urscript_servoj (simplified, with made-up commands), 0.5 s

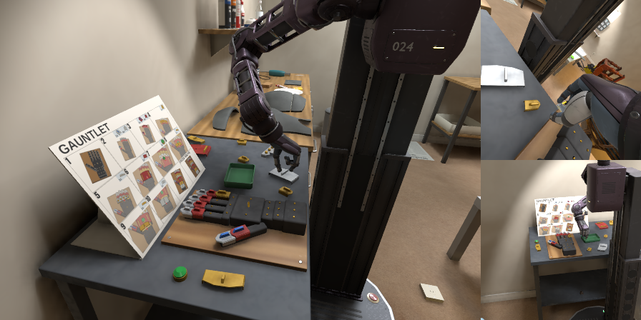R joints -59 49 10 127 76 -68 -102, 82 -235 110, 0 0 -100, -33 94 1, 11, tips 12 22 105, 12 56 106, 5 37 62, -8 34 56, -18 33 50. Torso joints 834. Base. Camera 743 -207 478, -86 -21 -47, -25 97 2
servoj([-1.0346, 0.8555, 0.1699, 2.2201, 1.3261, -1.1842, -1.7832])
rq_move(219)
set_thumb([0.012, 0.022, 0.105])
set_index([0.012, 0.056, 0.106])
set_middle([0.005, 0.037, 0.062])
set_ring([-0.008, 0.034, 0.056])
set_little([-0.018, 0.033, 0.050])
set_torso([0.834])
set_base([0.000, 0.000, 0.0000])

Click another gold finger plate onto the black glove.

servoj([-0.6073, 1.0725, -0.4995, 2.1777, 1.1041, -1.2477, -1.9608])
rq_move(218)
set_thumb([0.012, 0.023, 0.105])
set_little([-0.017, 0.032, 0.050])
set_base([0.000, 0.000, 0.0001])
